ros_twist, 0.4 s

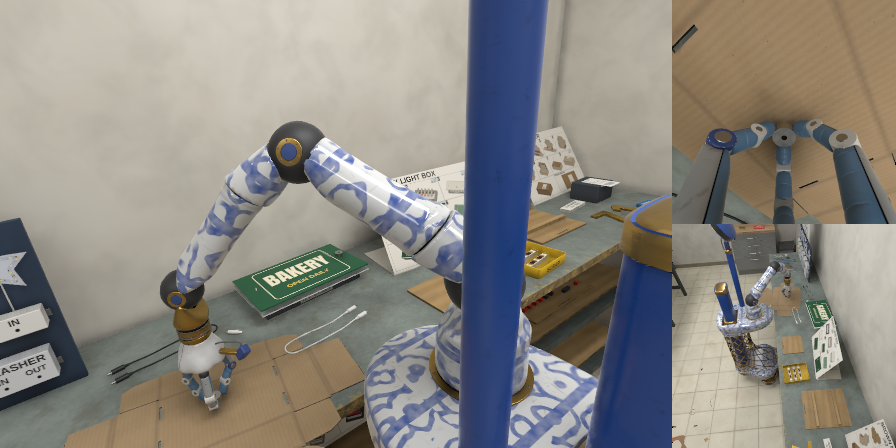R 409 370 20, 1 0 -100, -30 95 0, 24, tips 0 -20 147, 18 10 147, -16 9 147. Base. Camera -248 418 594, 81 -47 -36, -53 -84 -10

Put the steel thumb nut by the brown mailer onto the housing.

twist: {linear: {x: 0.007, y: -0.005, z: 0.029}, angular: {x: 0.00, y: 0.00, z: 0.11}}
gripper: {position: 0.007}
thumb: {thumb_x: 0.000, thumb_y: 0.018, thumb_z: -0.006}
index: {index_x: -0.020, index_y: -0.013, index_z: -0.010}
middle: {middle_x: 0.022, middle_y: -0.010, middle_z: -0.009}
cmd_vel: {linear: {x: 0.000, y: 0.000}, angular: {z: 0.000}}
